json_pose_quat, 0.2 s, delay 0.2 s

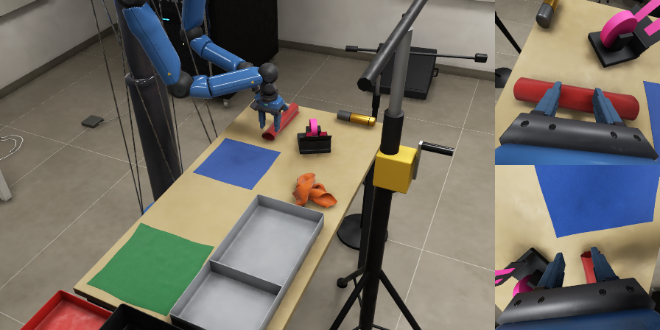R 449 -1 97, 0 0 -100, -100 0 0, 50. L 420 170 57, 71 0 -70, 0 -100 0, 60. Base. Camera 1190 -1476 1165, -40 69 -60, 89 46 -6
{"right": {"position": [0.449, -0.001, 0.097], "rotation": [0.002, 0.707, -0.707, 0.001], "gripper": 0.050}, "left": {"position": [0.420, 0.170, 0.057], "rotation": [0.000, -0.923, 0.002, -0.384], "gripper": 0.060}, "base": [0.000, 0.000, 0.000]}

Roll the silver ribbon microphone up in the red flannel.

{"right": {"position": [0.450, -0.001, 0.097]}, "left": {"position": [0.410, 0.168, 0.062], "rotation": [-0.001, -0.934, 0.001, -0.358]}}
